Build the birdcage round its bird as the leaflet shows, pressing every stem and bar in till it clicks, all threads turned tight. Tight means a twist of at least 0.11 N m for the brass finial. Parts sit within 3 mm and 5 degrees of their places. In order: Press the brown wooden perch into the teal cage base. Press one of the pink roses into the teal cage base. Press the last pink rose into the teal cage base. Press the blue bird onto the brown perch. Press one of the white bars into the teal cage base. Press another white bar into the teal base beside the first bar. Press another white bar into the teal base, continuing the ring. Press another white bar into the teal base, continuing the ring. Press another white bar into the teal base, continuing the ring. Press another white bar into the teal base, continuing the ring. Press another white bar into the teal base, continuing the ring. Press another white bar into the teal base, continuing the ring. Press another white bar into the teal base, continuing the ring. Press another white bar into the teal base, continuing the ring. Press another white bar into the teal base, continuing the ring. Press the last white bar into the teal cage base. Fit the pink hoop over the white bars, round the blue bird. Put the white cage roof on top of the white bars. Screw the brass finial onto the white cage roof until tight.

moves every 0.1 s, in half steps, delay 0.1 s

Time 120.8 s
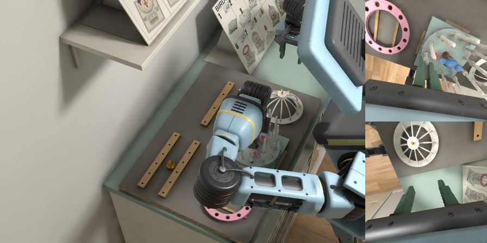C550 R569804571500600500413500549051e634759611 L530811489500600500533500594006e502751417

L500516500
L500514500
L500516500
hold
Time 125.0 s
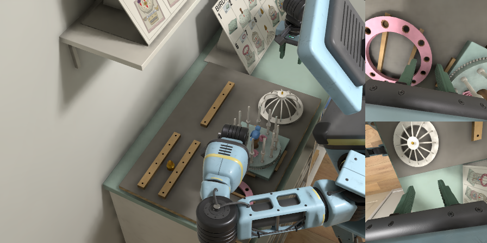C550 R569804571500600500413500549051e634759611 L515837474500600500532500595040e502767400

L500500500500500500466
hold
L500496500
L500480500
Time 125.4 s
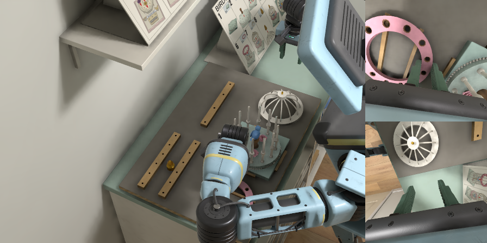C550 R569804571500600500413500549051e634759611 L515837474500600500532500595022e502767400

L500460500e503472495
L501436502500496500500
L504416505500494500500
L508406512497490499500
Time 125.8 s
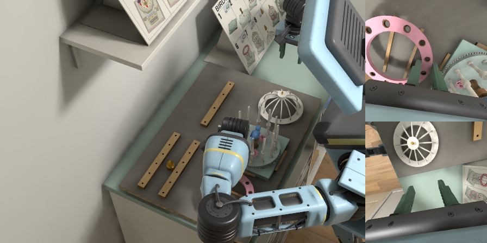C550 R569803571500600500413500549051e634759611 L515827474500600500531500595022e502762399

L511402520497486499500
L517406532500484500500e504448532
L522414543500482500500e506442544
L530428560498482501500
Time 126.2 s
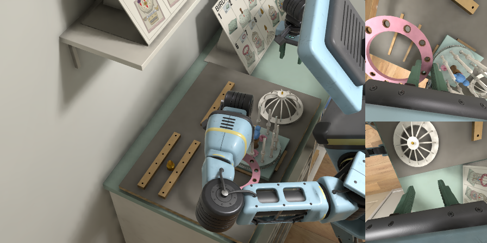C550 R569804571500600500413500549051e634759611 L519806480500600501521499598022e503752403

L532444574500482500500
L534466586500482500500
L534484592500482500500
L533500596500484500500
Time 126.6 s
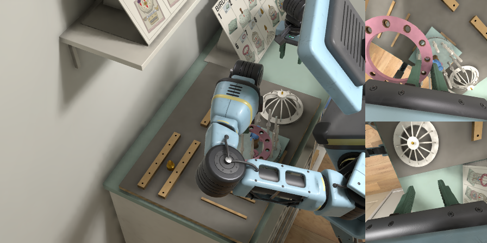C550 R569803571500600500413500549051e634759611 L526795496500600499507500600022e504743420

L531510595503488501500e518494595
L526514586503492501500e521496584
L522514573e520500569
L515514548500498500500
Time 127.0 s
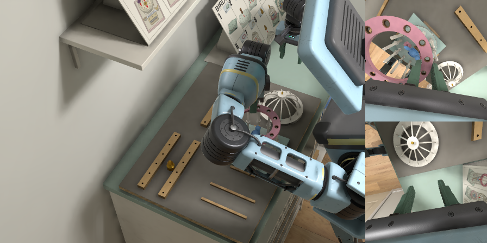C550 R569803571500600500413500549051e634759611 L532797516500600500499500600022e508742441

L508514525
L503508510
L501502502502500499500
hold
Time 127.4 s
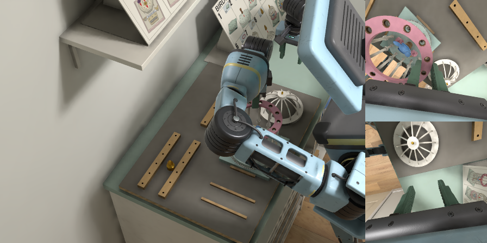C550 R569804571500600500413500549051e634759611 L534799521500600500498500600022e510743448

hold
L497504499
L497510499498498501500
L497514499
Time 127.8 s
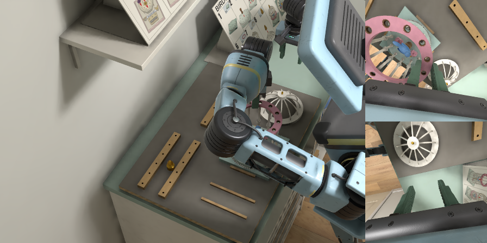C550 R569804571500600500413500549051e634759611 L533800521500600500498500600022e510743447

L500518500
L500522500
L500526500
L502534499
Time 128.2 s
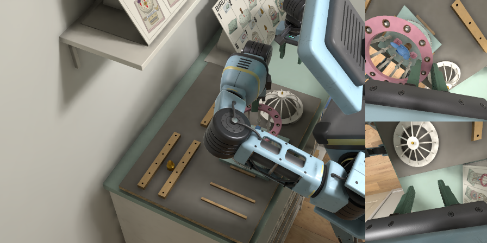C550 R569804571500600500413500549051e634759611 L533804520500600500497500600022e509745448

L502542499
L500544500
L500542500
L500534500e499510503
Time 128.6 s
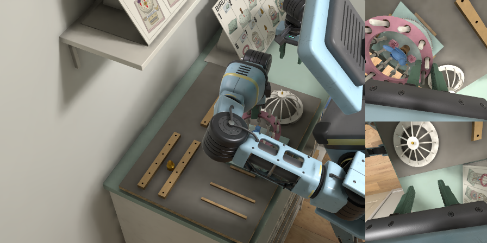C550 R569804571500600500413500549051e634759611 L533813521500600500497500600022e508749449

L500528500
L500518500
L502512499
L500508500
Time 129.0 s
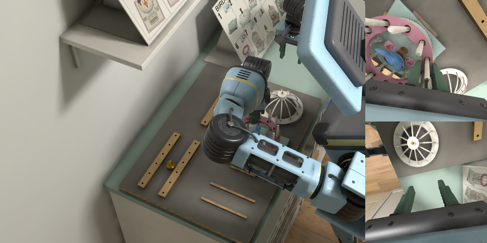C550 R569803571500600500413500549051e634759611 L533818520500600500497500600022e508752449

L500504500
hold
hold
L500500500
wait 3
L500500500500500500516
L500502500
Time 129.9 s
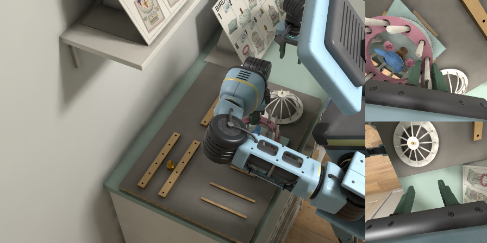C550 R569804571500600500413500549051e634759611 L533819520500600500497500600022e508752450

hold
hold
hold
L500498500
L500490500
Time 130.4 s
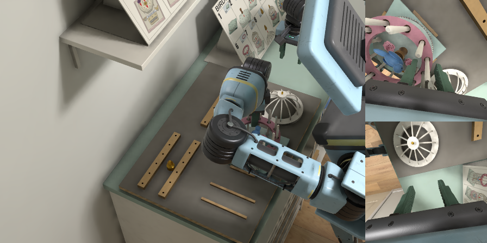C550 R569804571500600500413500549051e634759611 L533819520500600500497500600038e508752450

L500472500
L500452500
L500432500
L493426498
